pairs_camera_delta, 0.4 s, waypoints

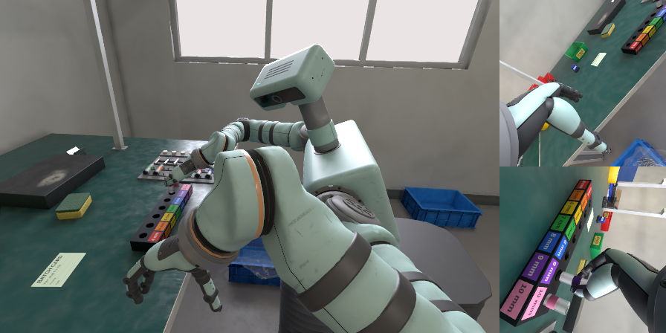R -247 50 849, -62 38 68, -60 33 -73, 5, tips 13 27 104, 13 51 105, 6 37 53. L -91 166 343, -1 90 44, 98 10 -17, 81, tips 13 10 103, 18 -89 104, 3 -90 105. Base. Camera 494, 1 -90 -44

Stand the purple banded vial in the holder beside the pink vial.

R: position x=+0 y=+20 z=+10 grip=-5 thumb thumb_x=+2 thumb_y=+14 thumb_z=-5 index index_x=+2 index_y=-14 index_z=-5 middle middle_x=+0 middle_y=+0 middle_z=+0 | L: position x=+0 y=+0 z=+0 rotation rx=+0.0 ry=+0.0 rz=+0.1 | base forward=+1 left=+0 turn_left=-0.1
